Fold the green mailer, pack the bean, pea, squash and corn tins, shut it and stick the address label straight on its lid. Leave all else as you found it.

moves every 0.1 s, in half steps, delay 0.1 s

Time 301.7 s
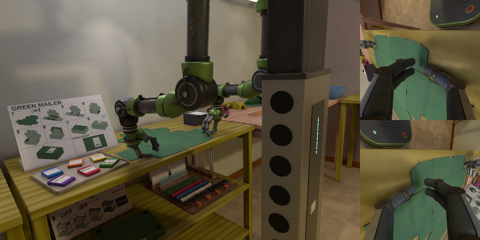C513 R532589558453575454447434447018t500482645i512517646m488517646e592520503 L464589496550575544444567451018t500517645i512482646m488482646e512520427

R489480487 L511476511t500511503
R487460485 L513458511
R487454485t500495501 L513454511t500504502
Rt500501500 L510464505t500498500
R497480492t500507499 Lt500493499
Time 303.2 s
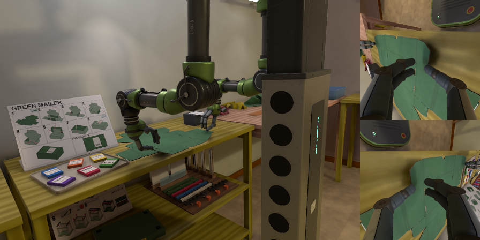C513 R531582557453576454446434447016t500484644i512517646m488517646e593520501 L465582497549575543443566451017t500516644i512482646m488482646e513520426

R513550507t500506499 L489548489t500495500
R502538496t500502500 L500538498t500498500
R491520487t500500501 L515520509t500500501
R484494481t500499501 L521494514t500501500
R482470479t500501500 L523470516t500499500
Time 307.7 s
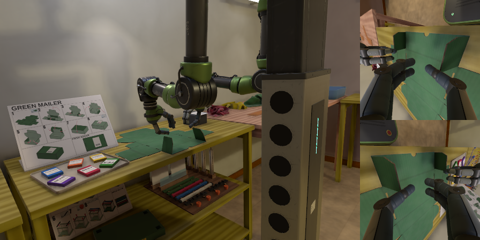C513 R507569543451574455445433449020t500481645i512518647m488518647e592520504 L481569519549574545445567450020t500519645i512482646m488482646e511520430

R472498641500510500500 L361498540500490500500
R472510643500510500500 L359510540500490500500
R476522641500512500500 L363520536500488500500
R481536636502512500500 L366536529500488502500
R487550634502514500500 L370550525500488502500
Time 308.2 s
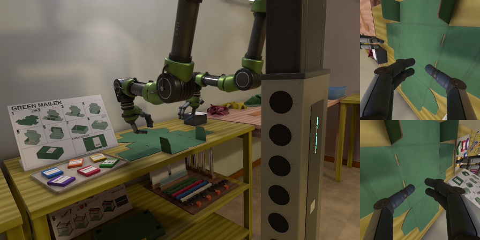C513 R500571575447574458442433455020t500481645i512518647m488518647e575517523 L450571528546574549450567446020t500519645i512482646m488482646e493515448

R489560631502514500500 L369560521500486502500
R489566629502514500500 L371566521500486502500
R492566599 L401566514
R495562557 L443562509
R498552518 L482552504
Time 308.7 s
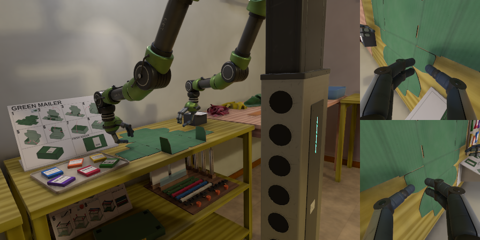C513 R498584598444574462439433459020t500481645i512518647m488518647e566508542 L427584533543574552454567443020t500519645i512482646m488482646e474503460

R496536498 L502536502
R491520489502502500500 L515522507500498502500
R484510481 L519510512
R484498481 L519498514
R489488487 L513486511
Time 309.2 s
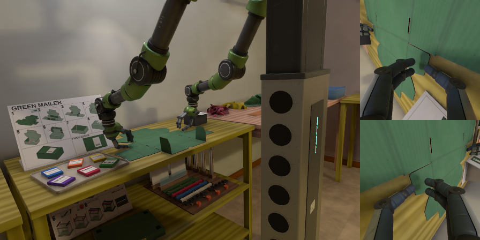C513 R496589597444574463438433459019t500481645i512518647m488518647e564507543 L428589534541574553453567442019t500518645i512482646m488482646e473501462

R491470487 L513468511
R489452485 L515450511
R489450485t500504500 L517450509
R491464487t500507499 L515464507t500494499
Rt500509499 Lt500492499
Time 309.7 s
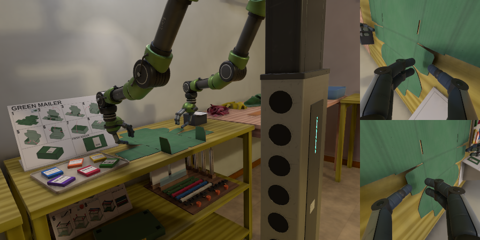C513 R495582596445575464437434458026t500475647i512518647m488518647e565509540 L430582536540575552453566442025t500525646i512482646m488482646e477504460

R495494490t500510498 Lt500491498
Rt500510498 L508500503t500491498
Rt500510498 Lt500491498
Rt500510498 Lt500491498
Rt500509498
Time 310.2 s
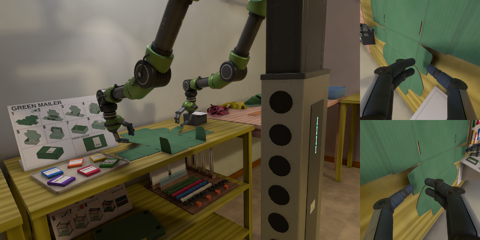C513 R495581595445575464437434458021t500479646i512518647m488518647e565509540 L430581536541575552453566441022t500521646i512482646m488482646e477504460

Rt500508498 Lt500492498
Rt500507498
Rt500506498 Lt500493499
hold
Rt500504499 Lt500495500
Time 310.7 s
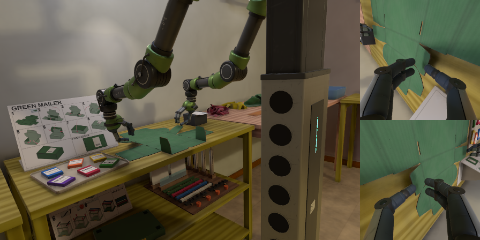C513 R495580595445575464437434458016t500484644i512518647m488518647e565509540 L429581536541575552453566441018t500517645i512482646m488482646e476504460

Rt500503500 Lt500496500
Rt500502500 Lt500497500
R491500489t500501501 L513498509
R480484480t500501501 L521482516t500497500
R478472476t500500501 L526470520t500498500
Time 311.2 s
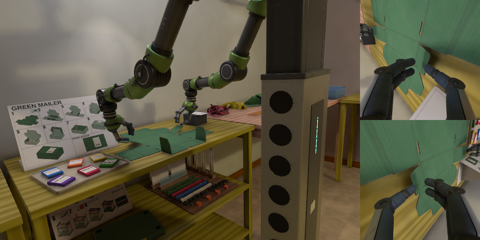C513 R495580595445575464437434458017t500483645i512518647m488518647e565509540 L430580536541575552453566441018t500517645i512482646m488482646e476504460

R497482494 L504482500
R523510516t500500501 L480510478t500499500
R534546527 L469546468
R526566522t500498500 L476566476t500502500
R504562500 L499562494t500503500
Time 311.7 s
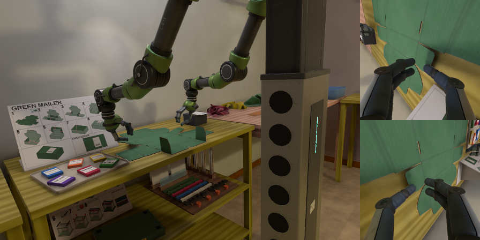C513 R497583597444574463438433459018t500483646i512518647m488518647e565508542 L427583534542574553454567442017t500516645i512482646m488482646e475503460

R486540481 L519540510
R482504477t500499500 L523504516
R482474477 L523474516t500501500
R478450476 L526450520
R469440468 L534438527
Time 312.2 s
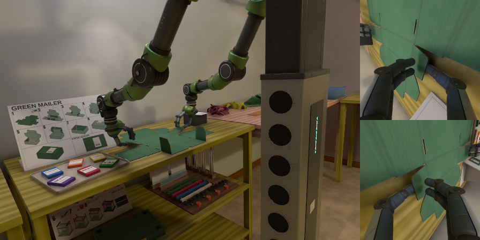C513 R494584594444574463438433459020t500481646i512518647m488518647e564508540 L431584537541574553454567442020t500519645i512482646m488482646e476503461

R458440459 L545440536
R452448452 L552450546
R443464445 L561466551t500499500
R439482441t500501500 L565482555
R439500441 L565498557
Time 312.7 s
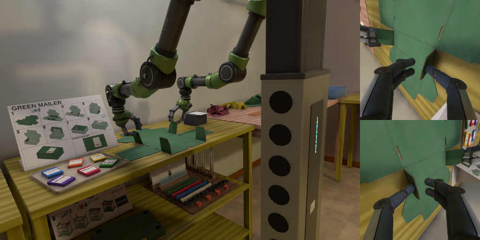C513 R485576586444575463438433459020t500480646i512518647m488518647e563510536 L440576545541575553453567442020t500519645i512482646m488482646e481506462

R441516443 L561514553
R447530448 L554530550
R454542454t500502500 L548542542
R467552465 L539554531t500499500
R478556476 L526556520
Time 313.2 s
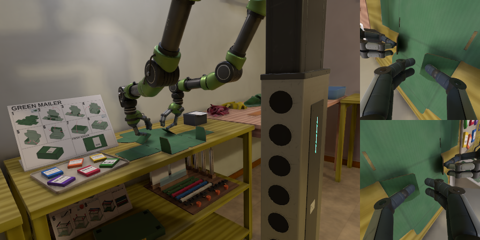C513 R473582575444574463438433459019t500482646i512518647m488518647e557508533 L451582556541574552454567442020t500519645i512482646m488482646e484503469

R489542485 L515542509
R497514492 L506512501
R502460500t500498500 L502460496
R506422503502500502500t500499501i500499500m500499500 L507422489t500497501i500505500m500505500
R505408514511496509500t500504499i500496499m500496499 L538414475496502502500
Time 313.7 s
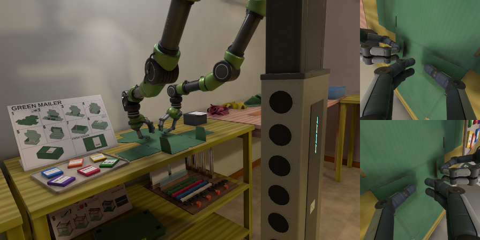C513 R471584574444574463438433459018t500483645i512518647m488518647e556508534 L453584557541574553454567442018t500518645i512482646m488482646e484502470

R508420517519492516500t500510496i500492497m500492497 L579434459492502505500t500496500
R504436524528490522500t500515494i500488496m500488496 L617470456492502505500t500497499
R503450530532490525500t500511496i500491497m500491497 L637498462494500504500t500491497i500506498m500506498
R497464536532490525500t500492503i500504502m500504502 L646516471496498502500t500487494i500510496m500510496
R494478543532490525500 L647524479496496502500t500501500i500499500m500499500
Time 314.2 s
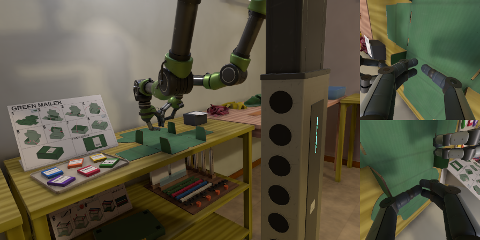C513 R472569580436572473450434444000t500495641i512508644m488508644e564513528 L474575550539578549451563439000t500506643i512491645m488491645e499513456

R490490547532490525500t500490504 L644528496t500507503i500497502m500497502
R490502551532490525500 L642532512
R492524549532490525500 L637536532
R494540543530490524500 L624536544500500500500
R496536528522494518500 L587526535
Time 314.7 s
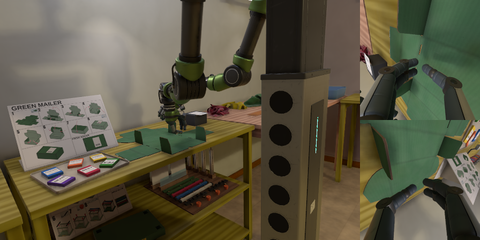C513 R470570589427565482465440428013t500485645i512514646m488514646e567514527 L499581552537579549452562438008t500513646i512488647m488488647e507516452

R499520514 L548514520
hold
hold
R500498496502500500500
hold
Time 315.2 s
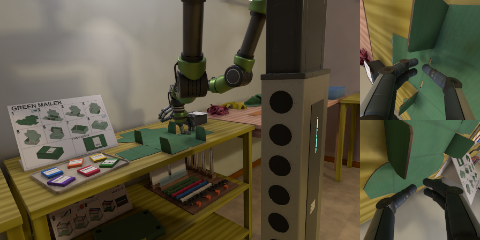C513 R469573592423562485470444423013t500484645i512514646m488514646e568514527 L508584556537579549452561438008t500513646i512488647m488488647e510515455

hold
hold
R500500498 L498500500
hold
hold
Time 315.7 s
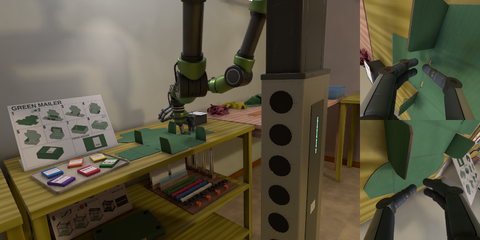C513 R469573592423562485470444423013t500484645i512514646m488514646e568514527 L508584556537579549452562438008t500513646i512488647m488488647e510515456

R500498498
L500498498
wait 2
R500524498 L500510498
R498562496 L500528496
R503572492 L500540496
R511552483 L499540494
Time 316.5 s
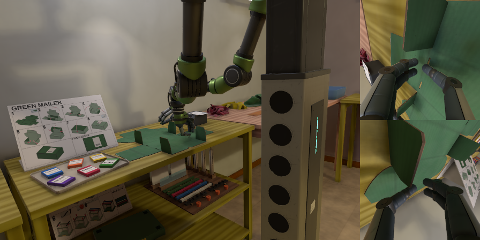C513 R469579592423562485470444423013t500484645i512514646m488514646e567514528 L507587556537579549452562438008t500513646i512488647m488488647e510514456

R518512478496500498500 L499528494
R524478474485498493500 L499516494
R530450471475496490500 Lt500505502
R535438465467496487500 Lt500507503
R544436454463494485500 Lt500509503
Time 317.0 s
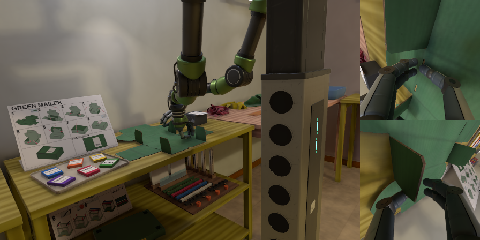C513 R473577587426563477468437429014t500483646i512514646m488514646e569514527 L507590556537579549452562438002t500507643i512488647m488488647e509514457

R553440443458496483500 Lt500511504
R563452434454496482500 Lt500512505
R568468426452498482500 Lt500513505
R568496422452498482500 Lt500514505
R564526422452500482500 Lt500515505
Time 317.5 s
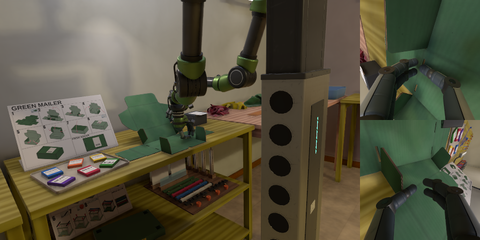C513 R484568576433562459462424447012t500486645i512514646m488514646e572515526 L507590556537579549452562438003t500508643i512488647m488488647e509514457

R547536438463500485500 L504494498t500516505
R529530459 L504472498t500517505
R512518481488500497500t500495501 L486460479t500516505
Rt500492502 L458460449t500510503i500501500m500501500
Rt500489503 L467470419500504500500t500494498i500502499m500502499
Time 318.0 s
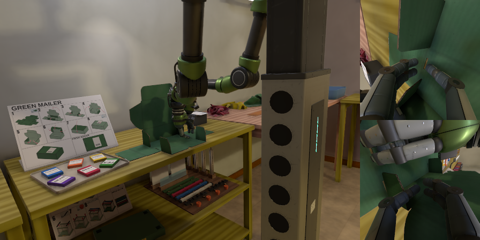C513 R491572567437558448457418462005t500492642i512514646m488514646e574516524 L506586555537579549452561438018t500523648i512488647m488488647e510515456

Rt500487504 L505482399502510498500t500481493i500508497m500508497
R503510492t500485505 L551492395504516498500t500489497i500502500m500502500
Rt500484505 L580498403504518498500t500492497i500504499m500504499
Rt500483505 L595500412504520498500t500489495i500508497m500508497
Rt500483505 L599500417502520496500t500499500i500501500m500501500
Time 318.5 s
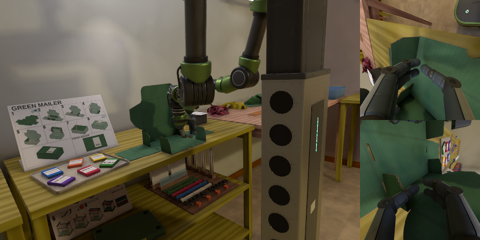C513 R491571566437558447457418462007t500490643i512514646m488514646e574516524 L513583534542578547447563444000t500507643i512494645m488494645e513520434

Rt500482505 L596500446502518496500t500496499i500503499m500503499
Rt500481505 L587500487t500505503i500495502m500495502
Rt500480505 L578500525
Rt500480505 L571500552
Rt500480505 L549500554
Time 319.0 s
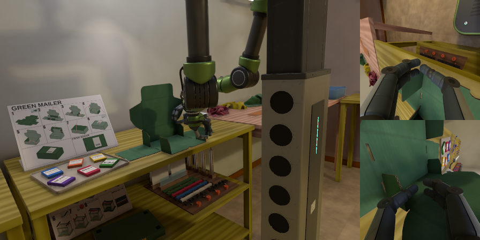C513 R491571566438558447457418462009t500488645i512514646m488514646e574516524 L529583530547577544443564448000t500509645i512492646m488492646e515520428

Rt500479504 L518498549
Rt500479504 L493486537502500498500
Rt500478504 L477468532504500496500
L467448535507500493500
Rt500478504 L459438542509500489500
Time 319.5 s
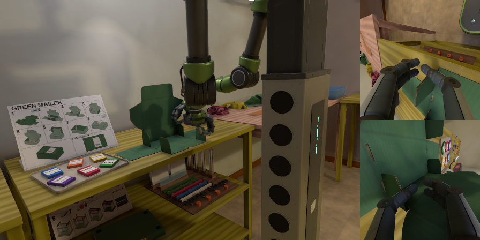C513 R491571566438558448457418462011t500487645i512514646m488514646e574516524 L531580540549575545445566449002t500510645i512491646m488491646e515519438

Rt500477504 L448438555511500489500
L438444568513500487500
L424460577515500487500t500501500
Rt500477504 L415480584515500485500t500502500i500499500m500499500
L411484544512494477500t500508501i500495500m500495500
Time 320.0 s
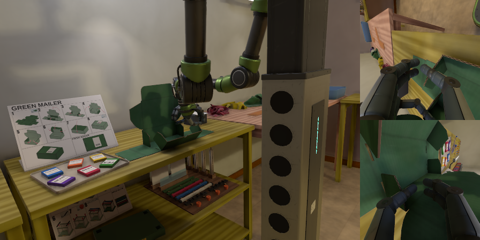C513 R491571566438558448457418462012t500486645i512514646m488514646e574516524 L521570551555567550451574455001t500509645i512491646m488491646e512518444

L410474480509482461500t500510501i500495500m500495500
L415470425506472447500t500511501
L421476398505466435500t500509501
Rt500476503 L429482394504464431500t500505501
L431488395504464429500t500498500
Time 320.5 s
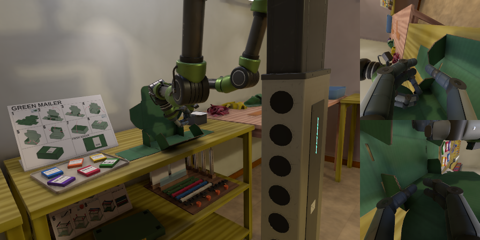C513 R491571566438558448456419462012t500485645i512514646m488514646e574516524 L503565544564545562483587454017t500520645i512486646m488486646e508518442

L435490395502464428500t500496500
Rt500476504 L435492397502464428500t500496500
L435492397502464428500
L437492399502464430500
L449492420503470444500
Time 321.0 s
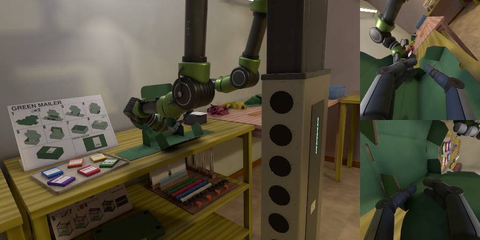C513 R490570566438558448456419462013t500485645i512514646m488514646e574516524 L490562523560513579539582458013t500516646i512486646m488486646e510520430

L470496450503482464500
Rt500476504
hold
hold
hold
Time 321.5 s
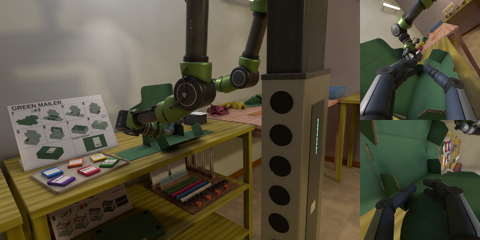C513 R490570566438558448456419462013t500484645i512514646m488514646e574516524 L484561515553499585559572464013t500516646i512486646m488486646e511520427

hold
hold
Rt500476504 L502500504
L503502506
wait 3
Rt500477504 L488524505506496481500t500503500i500496500m500496500
